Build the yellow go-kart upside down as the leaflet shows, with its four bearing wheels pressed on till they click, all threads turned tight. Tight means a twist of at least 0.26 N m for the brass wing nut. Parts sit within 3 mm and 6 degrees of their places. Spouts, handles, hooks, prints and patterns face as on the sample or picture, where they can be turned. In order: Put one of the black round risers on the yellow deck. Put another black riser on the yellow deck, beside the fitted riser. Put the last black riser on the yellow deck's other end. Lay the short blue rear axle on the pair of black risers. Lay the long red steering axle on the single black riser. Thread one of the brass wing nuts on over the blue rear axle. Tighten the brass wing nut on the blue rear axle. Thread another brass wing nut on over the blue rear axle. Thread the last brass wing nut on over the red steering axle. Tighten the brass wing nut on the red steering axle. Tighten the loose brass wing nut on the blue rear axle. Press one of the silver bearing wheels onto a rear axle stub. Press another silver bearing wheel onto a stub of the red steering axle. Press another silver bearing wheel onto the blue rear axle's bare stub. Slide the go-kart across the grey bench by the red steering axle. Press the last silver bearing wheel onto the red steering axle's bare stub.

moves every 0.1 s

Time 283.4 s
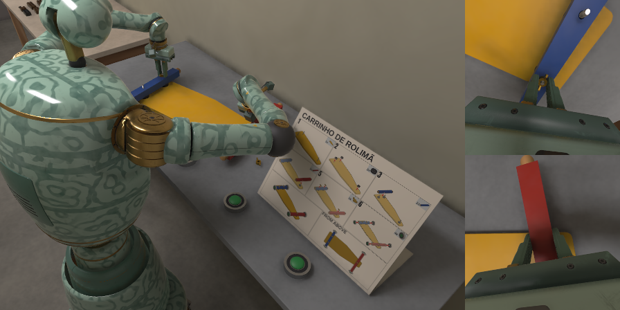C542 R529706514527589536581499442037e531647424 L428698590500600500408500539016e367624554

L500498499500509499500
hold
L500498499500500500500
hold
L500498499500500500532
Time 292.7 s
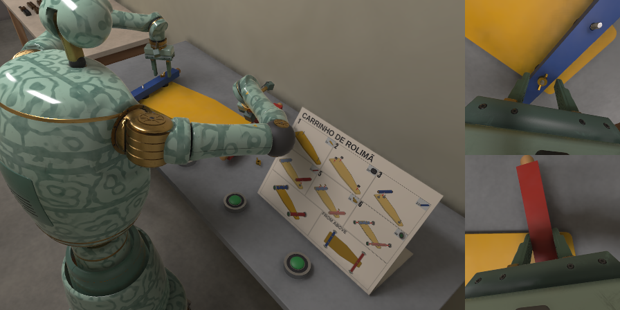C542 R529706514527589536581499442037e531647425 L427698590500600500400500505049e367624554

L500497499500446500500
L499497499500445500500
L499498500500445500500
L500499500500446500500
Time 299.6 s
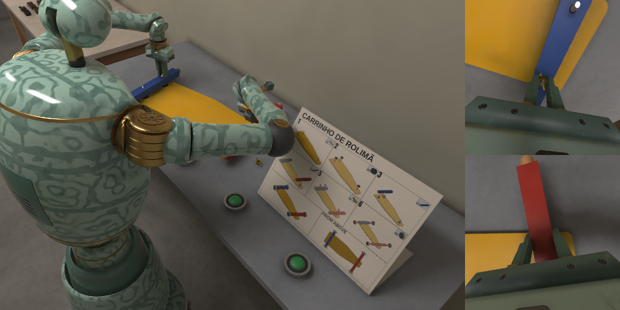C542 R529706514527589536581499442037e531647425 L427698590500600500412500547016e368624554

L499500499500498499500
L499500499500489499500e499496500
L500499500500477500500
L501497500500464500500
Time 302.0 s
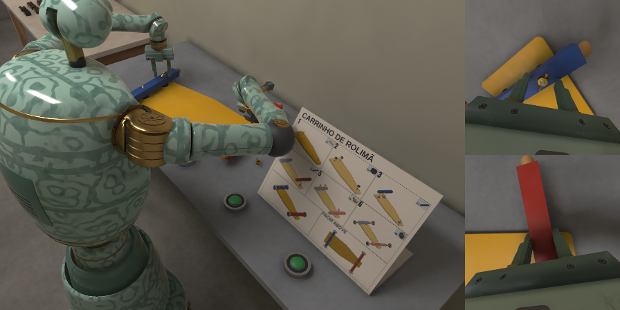C542 R529706514527589536581499442037e531647425 L427699590500600500600500508048e366629554

L500499499
L500499499501500500460
L500499499501500500460
L500500500500500500474
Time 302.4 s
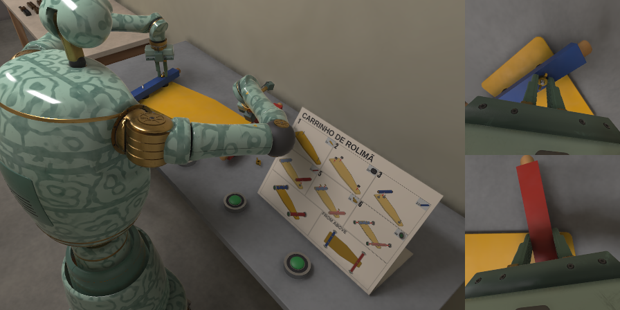C542 R529706514527589536581499442037e531647425 L427699590500600500600500508017e366629554

hold
L499500500500503499500
L499500500500517499500
L499500500500532500500
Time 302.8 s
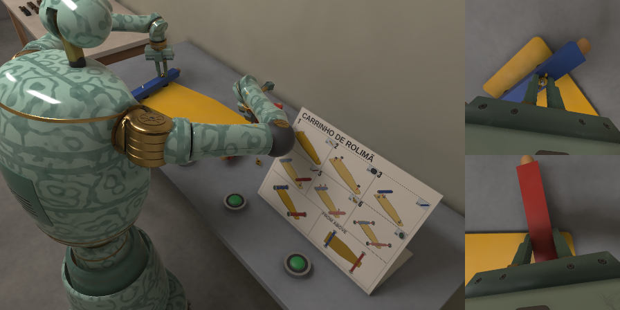C542 R529706514527589536581499442037e531647425 L427699590500600500600500498017e366629554

L500500500500539500500
L500500500500540500500
L500500500500540500500
L500500500500540500500
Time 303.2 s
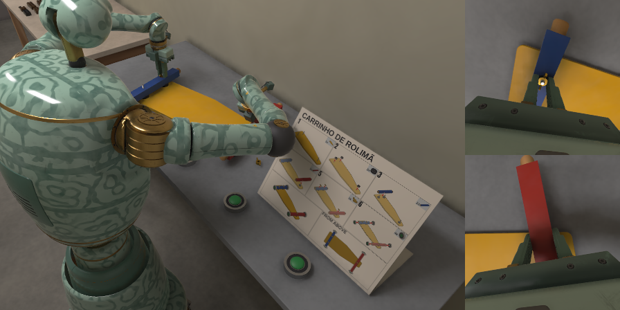C542 R529706514527589536581499442037e531647425 L427699590500600500582500443017e366628554

L500500500500540500500
L500500499500540500500
L500500499500540500500
L500500499500541500500
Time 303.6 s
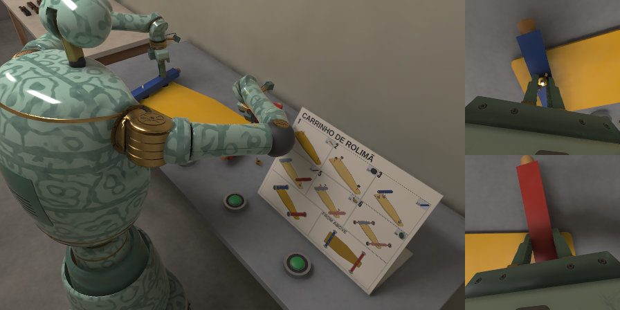C542 R529706514527589536581499442037e531647425 L427699590500600500537500407017e367627554

L500500499500542499500
L500499499500542499500
L500499499500541500500
L500499499499540500500
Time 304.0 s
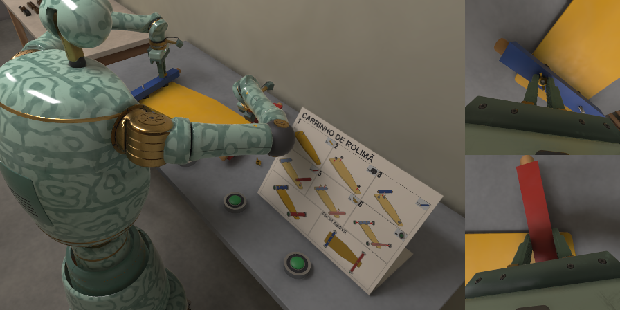C542 R529706514527589536581499442037e531647425 L427699590500600501478501403016e367626554

L499499499499541500500
L499499499500542500500
L499499499500543500500
L500499499500544500500
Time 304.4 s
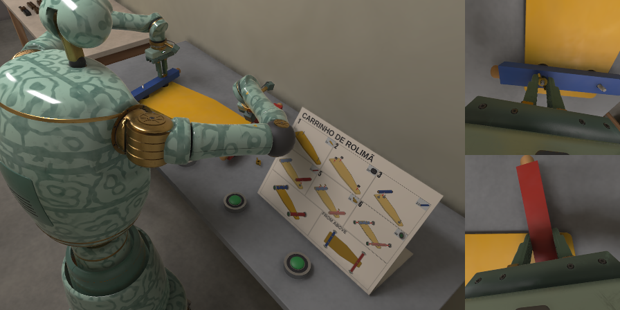C542 R529706514527589536581499442037e531647424 L427699590500600500428500431017e367626554

L500499499500544500500
L500499499500544500500
L499499499500545500500
L499499499500546500500
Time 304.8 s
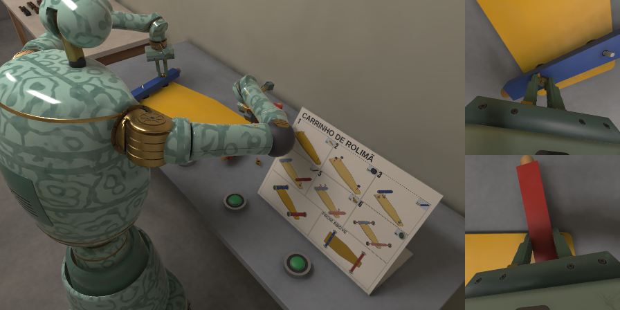C542 R529706514527589536581499442037e531647424 L428699590500600500402500481017e367625554

L499499499500547500500
L499499499500545500500
L499499498500533500500
L499499498500520500500
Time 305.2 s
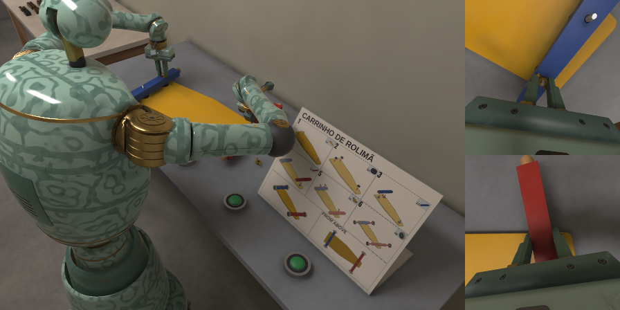C542 R529706514527589536581499442037e531647424 L428699591501600501404500530017e367625554

L499499498500515501500
L499499498500514501500
R500499499 L500499499500499500500
hold
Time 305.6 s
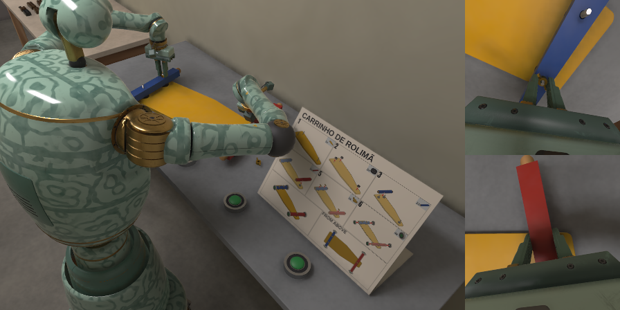C542 R529705514527589536581499442037e531647424 L428699591500600501405500532017e368625554

L499499499
hold
hold
R499499500500500500525 L499499499500503500529
hold
